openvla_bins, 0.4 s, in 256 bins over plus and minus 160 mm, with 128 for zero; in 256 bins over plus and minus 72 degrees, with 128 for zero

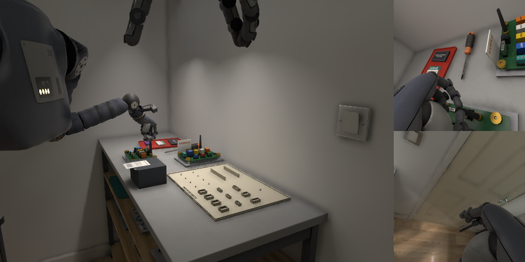R -10 -104 288, 0 98 22, 100 -2 6, 96, tips 15 -12 123, 21 106 124, 4 106 125, -13 107 122, -28 104 102. L -218 48 1248, 0 98 22, -42 20 -89, 0, tips 18 -36 107, 20 -54 108, 7 -45 63, -10 -43 56, -22 -42 51. Base. Camera 414, 0 -98 -21

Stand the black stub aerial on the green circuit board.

128 128 128 128 128 128 255 128 128 128 128 128 128 128 128 128 128 128 128 128 128 128 130 128 128 128 204 145 0 129 124 125 128 133 125 128 128 128 128 128 128 128 128 128 128 128 128
